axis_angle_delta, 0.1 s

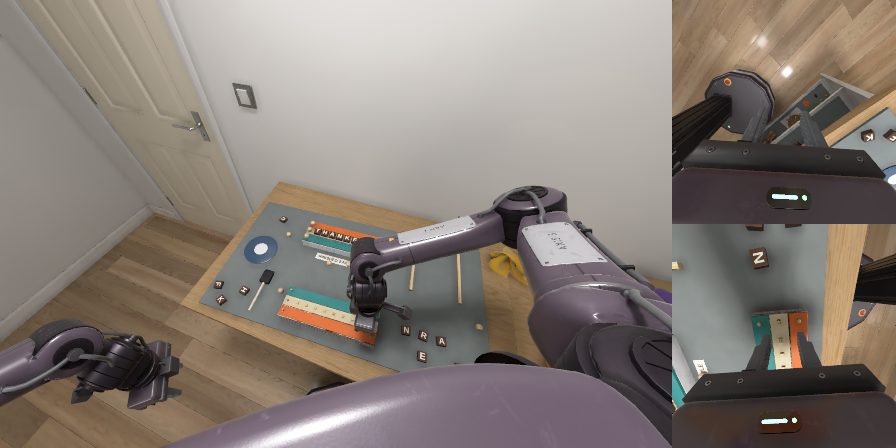R 310 -158 895, -4 -9 -99, -86 51 -1, 37. L 293 336 910, -1 1 -100, 99 10 -1, 47. Base. Head -14 50. Camera 130 -17 1576, 62 -16 -77, -25 -97 0

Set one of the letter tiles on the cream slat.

right position: -3.8 -5.2 -0.8; rotation: -0.85 0.52 0.09 5.3
left position: 0.0 0.0 0.0
base: 0.0 0.0 0.0
